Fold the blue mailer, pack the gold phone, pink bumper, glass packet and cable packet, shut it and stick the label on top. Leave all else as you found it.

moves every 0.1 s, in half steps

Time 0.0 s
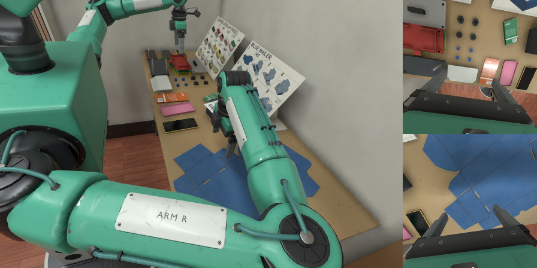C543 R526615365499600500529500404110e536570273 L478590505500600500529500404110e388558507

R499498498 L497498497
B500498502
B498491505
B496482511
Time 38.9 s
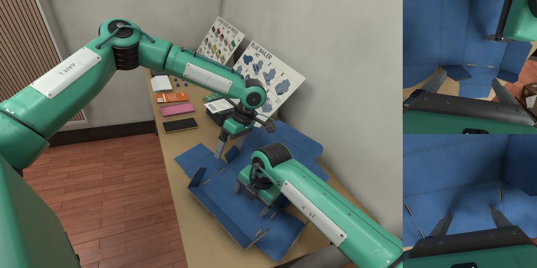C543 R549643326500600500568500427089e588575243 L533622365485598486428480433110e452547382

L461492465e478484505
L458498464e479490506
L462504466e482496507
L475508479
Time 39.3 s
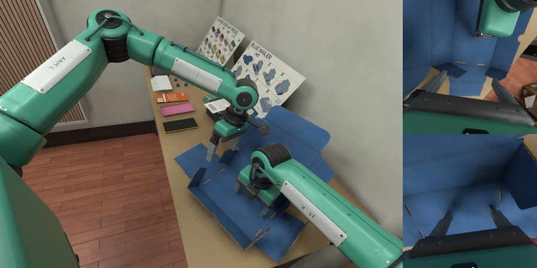C543 R549643326500600500568500427089e588575243 L526619358486598487428480433110e446543383

hold
hold
L497508497
L496510495
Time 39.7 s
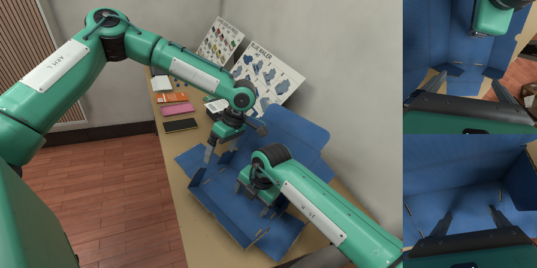C543 R549643326500600500568500427089e588575243 L525619357485598486428480434110e446542383

L486512486
L474514477
L467518472
L469522471
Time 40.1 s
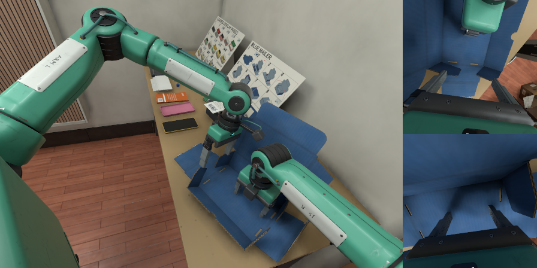C543 R549643326500600500568500427089e588575243 L521621354485598486428480434110e443542384

L470524473e493504503
L474526477e495504504
L483524485500502500500
L490522490503502497496
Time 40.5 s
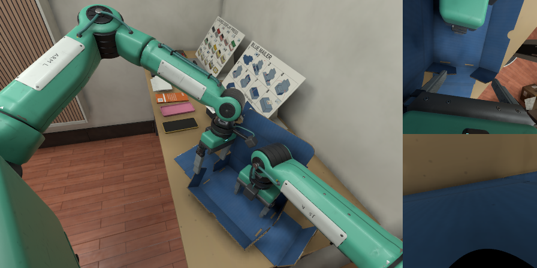C543 R549643326500600500568500427089e588575243 L517623350488599488428483433110e441541385

L497520497497502503500
L503516503492500509486
L508516507489500512500
L510516510492500509487
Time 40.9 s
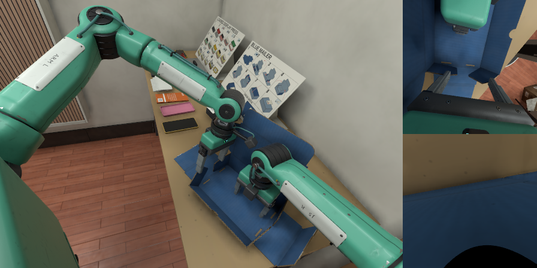C543 R549643326500600500568500427089e588575243 L518624351487598487428482433092e442542385

L514518511497500505500
L513520510500502500487
L519522510503502495500
L515522506508500491489e507500497
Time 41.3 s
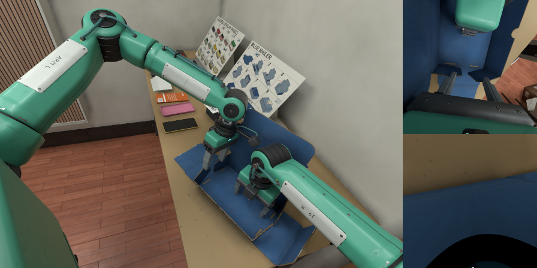C543 R549643326500600500568500427089e588575243 L521624353488599489427483433065e443543385

L515526506511500488500e505496496
L511524504511502488496e500494497
L508526504511502488500
R499526498 L507528502510500487500
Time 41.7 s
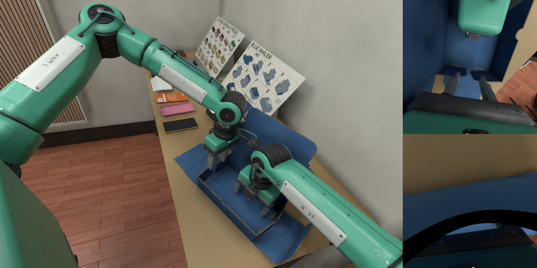C543 R549643326500600500568500427089e588576243 L523625354497600497426496432048e443540384

R499510498 L506538501507500492497
R499488498 L502546499
R499448498 L500544500
R502406499
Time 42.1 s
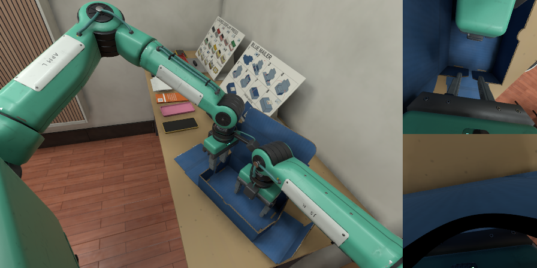C543 R549638326500600500569500427090e589574243 L524626354501600501427501432039e442540383

R502388499
R506392495500502500506
R527410476501502502500e508454465
R552432456503500503513e518468434
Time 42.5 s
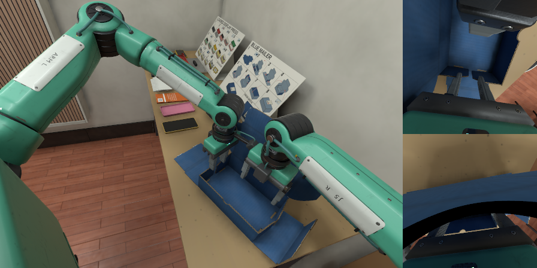C543 R551617324500600501568501427096e589563239 L524626354501600501427502432039e443540383

R572460436504500505500e523488414
R579486429504500505506e523504404 L499542498
R577516430504500505500
R566538439504500505500
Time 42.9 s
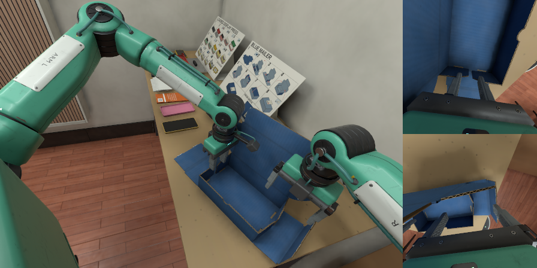C543 R566613310497600504568505427110e594563219 L524626354501600501427502432039e443540383

R544552462
R523554481
R506536495500500500500
hold
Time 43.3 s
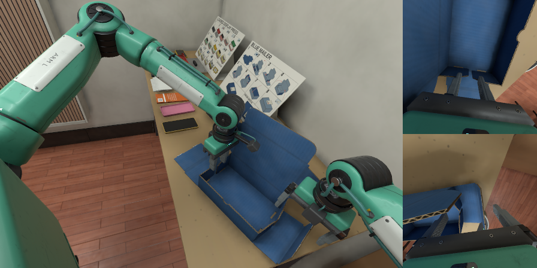C543 R572622304495600505568507427110e595569211 L525626353501600501427502432039e443540383

hold
hold
hold
hold
R502502506
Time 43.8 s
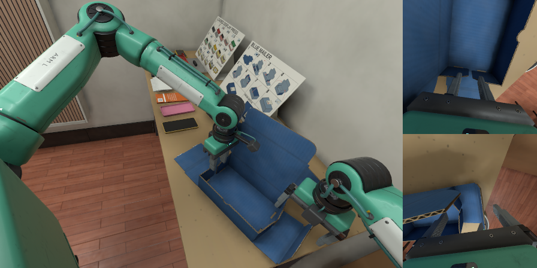C543 R572622304495600506568507427110e595569211 L525626353501600501427502432040e443540383

hold
R501502504
hold
hold
L500500503500500500500
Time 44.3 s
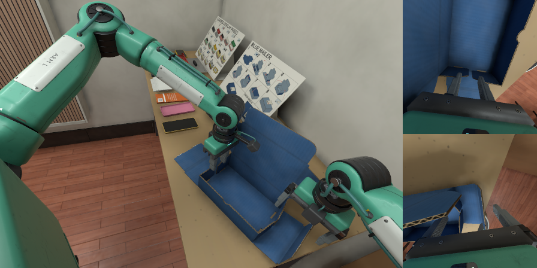C543 R573622304495600506568507427110e595569211 L525626353501600501427502432041e443540383

hold
L500506500
hold
hold
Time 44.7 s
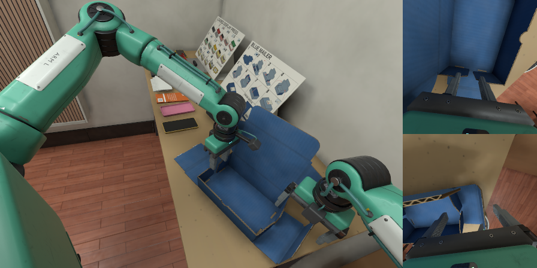C543 R573622305495600505568507427110e595569211 L525625354502600501427502432044e442539383

L497498500500500500500
hold
hold
hold
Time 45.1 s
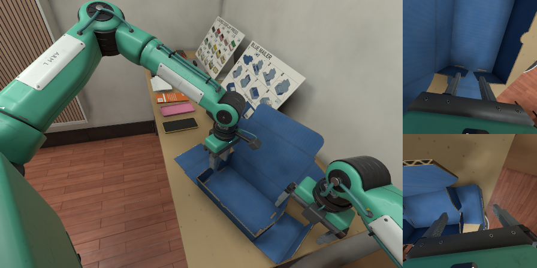C543 R573622305495600505568507427110e595569211 L525624354501600501427502432045e442539383

L497498500
hold
hold
hold
hold
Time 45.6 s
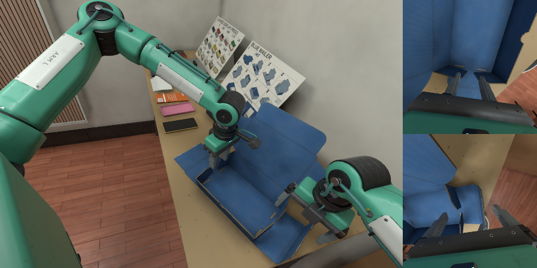C543 R573622305495600505568507427110e595569211 L525624354501600501427502432045e442539383

R495526504501500502500 L497528500500500500505
R493556508503498503500 L497550500500502500500
R489580514506498508500 L494552499500502500500
R486586521509500511500 L496552501500502500500
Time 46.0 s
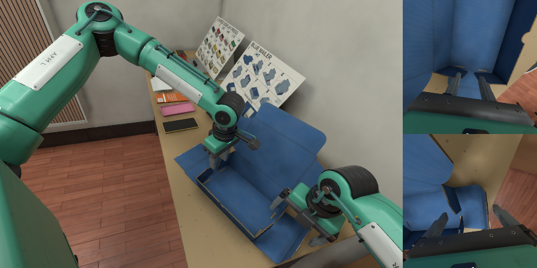C543 R571632306492599508568511428110e595574212 L525624354503600503427504432044e442540384

R482558525513500513500
R480514524514500511500
R484480521514500511500
R485464517512500511500
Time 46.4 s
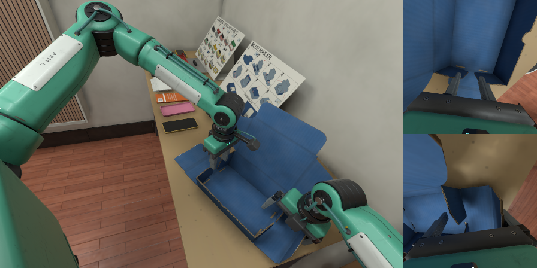C543 R568637310484597517566523429110e595580210 L525624354504600504427506432044e442540384

R482454522516500513500
R476448527523502515500 L493550501
R474448529529502520500e500504472
R476450527533502522500e499512464
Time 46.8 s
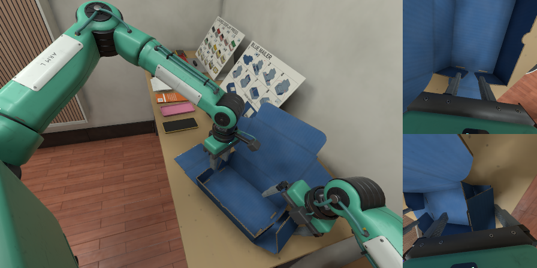C543 R564627314475592530562539433110e595579207 L525624354504600504426506433044e442540384

R480456524535502523500e498518460
R480464524533502525500
R482474522531502526500
R482480522529502526500
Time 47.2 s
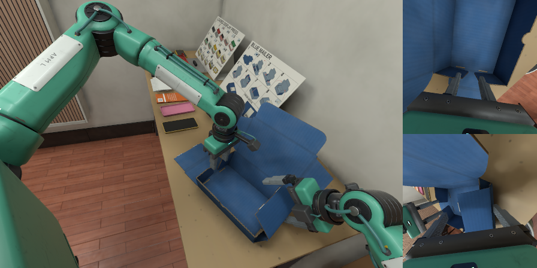C543 R560619318461577551553564444110e595584199 L525624354504600504426506433044e442540384

R489490514518502516500
R493498508508500507500
R498500504
hold
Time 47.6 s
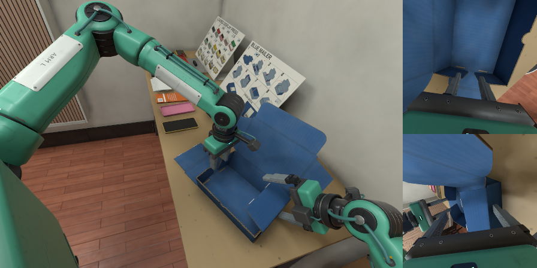C543 R559618320456569557548572449110e594587197 L525624354504600504426506433044e442540384

hold
hold
L491552502497500503491
hold
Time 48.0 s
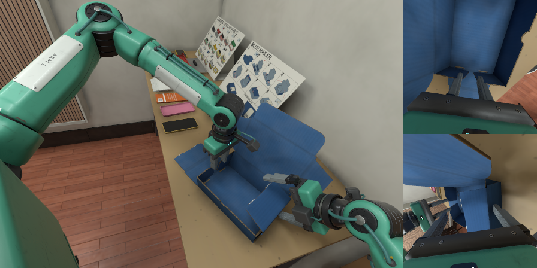C543 R559618319456569557547572449110e594587197 L525626354504600504426506433029e442540384

L491550502497500503491
hold
L493540501
L493542501
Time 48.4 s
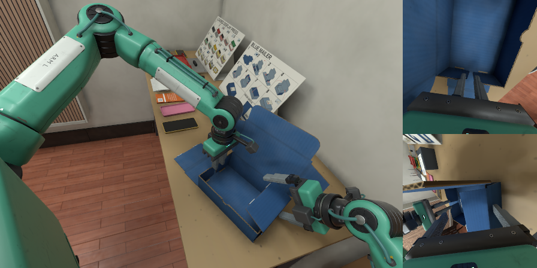C543 R559618320456569557547572449110e594587197 L525627354505600503426506433020e442541384

hold
L493542501
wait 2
R502506499501500502500 L493544501498500504494
R506512495504500505485
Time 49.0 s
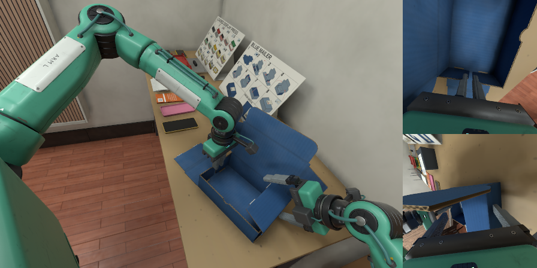C543 R559619319456569558547573450108e594588196 L525628354504600504426505432008e442541384

R509516492505500506500 L494540502497500503500
R507514492505500506481
R507516492505500506500 L494536502
R508516494507500505484
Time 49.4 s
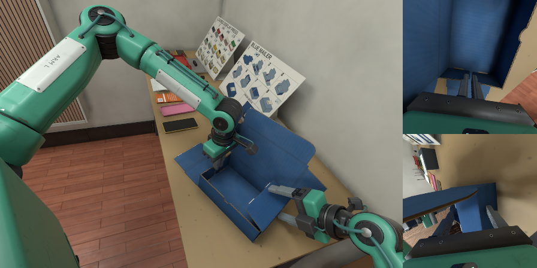C543 R561622317453564560544576453069e593591192 L525628354504600503426505432008e442542384

R512516493505500503500
R508514494504500505500
R505510496503500503500
hold
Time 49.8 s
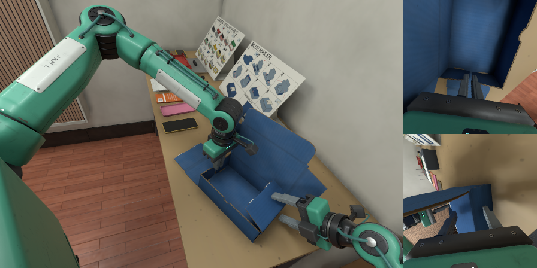C543 R563624315451561562542579455063e593593189 L525628354504600503426505432008e442542384

hold
R500498503500500500483
hold
hold
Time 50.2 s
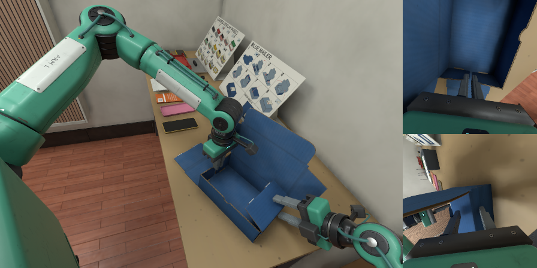C543 R563624316451561562542579455046e592593189 L525628354504600503426505432008e442542384

hold
R500502503499500498500
R495504504491502489500
R494506505482504478500
R495506507476504471500
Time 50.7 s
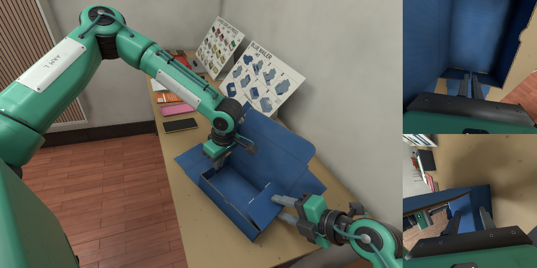C543 R563625316457568559547573450046e593591192 L525628354504600503426505432008e442542384

R495506507475504469500e511454545
R495508507475504469500
R493508508474504467500
R495510507474504467500
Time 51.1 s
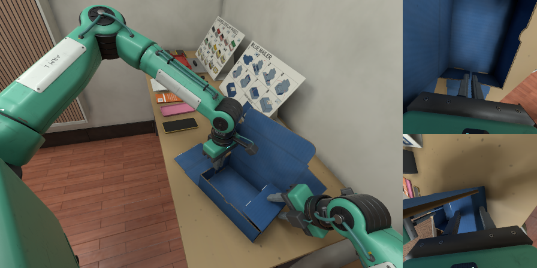C543 R562626317476585546559551437046e595582201 L525628354504600503426505432008e442542384

R495508507476504468500
R494510505482506465500
R495512504488506463500
R495512504493506462500
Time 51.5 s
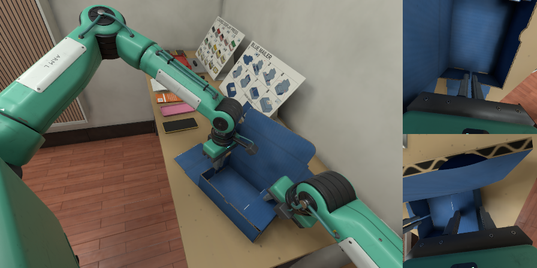C543 R562628317500594535566526430046e595576212 L525628354504600503426505432008e442542384

R497512503494504461500
R498516501496504460500
R500520500496502460500
R502522499497502461500
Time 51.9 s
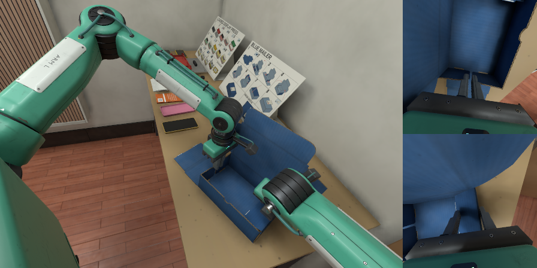C543 R562631317528591532569504428046e594572221 L525628354504600503426505432008e442542384

R502522496497500461500
R505522493499498464500
R508520494500498469496
R509514492501498479500
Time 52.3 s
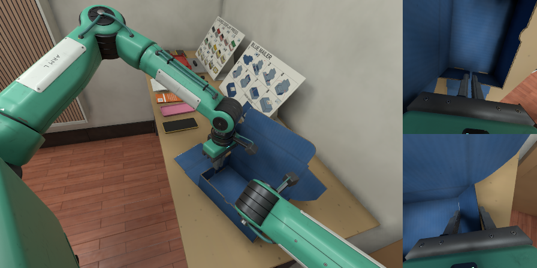C543 R563635316550581532568487428046e593573228 L525628354504600503426505432008e442542384

R508508491500500487484
R510504490
R510502490499500498472
R508506491498500501500
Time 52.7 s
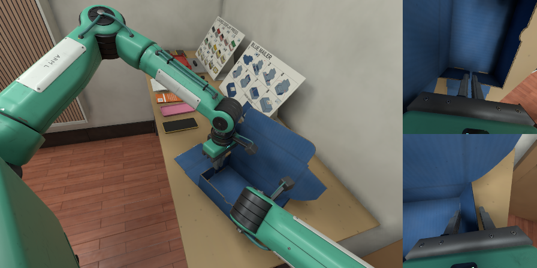C543 R564636315554578533568483428034e593573228 L525628354504600503426505432008e442541384

R509510492500500503500
R505512496 L494536499
hold
hold
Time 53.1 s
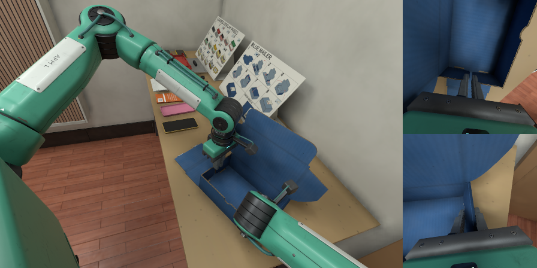C543 R564637314552578535569486429024e594574225 L525628354504600504426506433008e442541384

R504506499496502498490
R504504499497502497490
R504504499499502498490
R504504499496502498490
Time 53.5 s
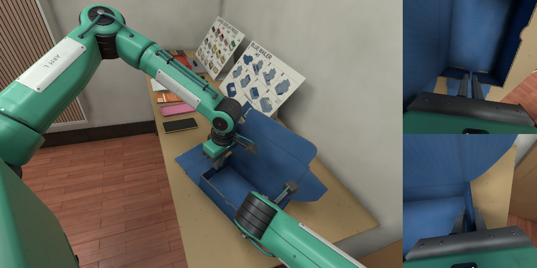C543 R565637313551578535569487429021e594574224 L525628354504600504426506432008e442541384

R503504500495502497490
R503504500
hold
hold
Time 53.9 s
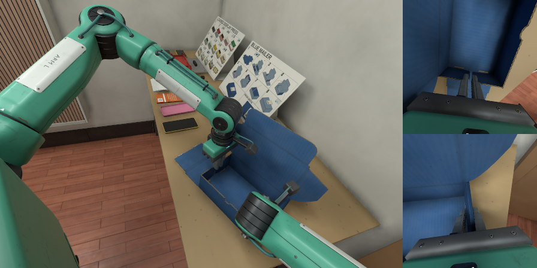C543 R565637313551578535569486429019e594574224 L525628354504600504426506432008e442541384

hold
R501504502497502497500
hold
R501504502497502497490
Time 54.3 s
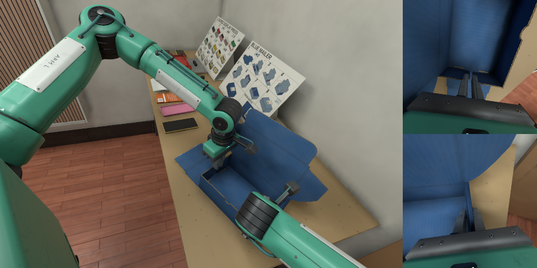C543 R565637313551578535569487429017e594574224 L525628354504600504426506432008e442541384

hold
R500504503
R500504503496502495493
hold
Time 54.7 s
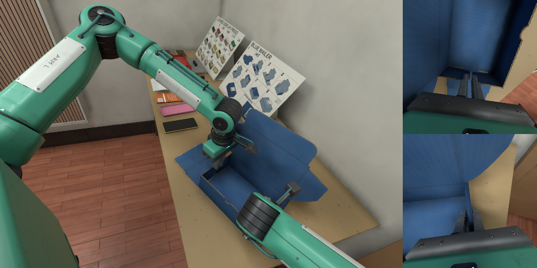C543 R565637313551579535569488428015e594574224 L525628354504600504427506432008e442541384

hold
hold
hold
R498504504496502495504
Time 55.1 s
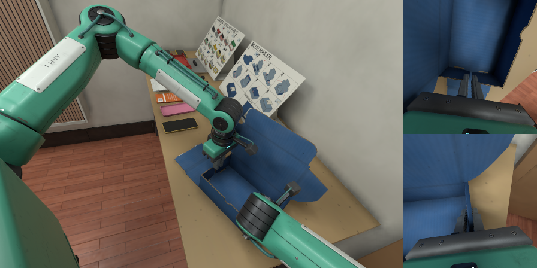C543 R565637313551579535569487428015e594574224 L525628354504600504427506432008e442541384

hold
hold
R500518503495502494507
R500530500
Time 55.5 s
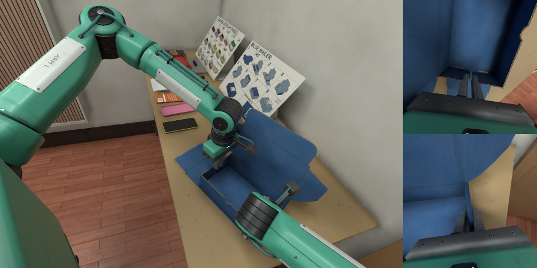C543 R565637313553578534568486428016e594574225 L525628354504600504427506432008e442541384

R500536500492502493507
R499538498488502492500
R502536499488502489507
R502538499487502487500
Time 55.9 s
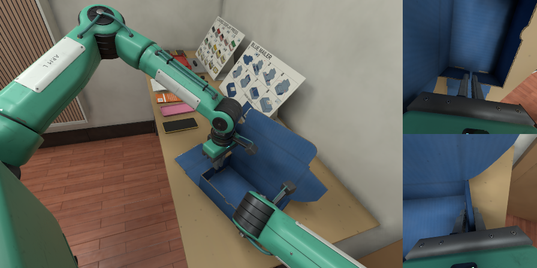C543 R565638312554578531568481429019e593574227 L525628354505600504427506432008e443542384

R502536499489502486507
R502538499489504486500 L494532499e508510501
R503536500491504486507 L494512499e502498499
L494486499495498504540
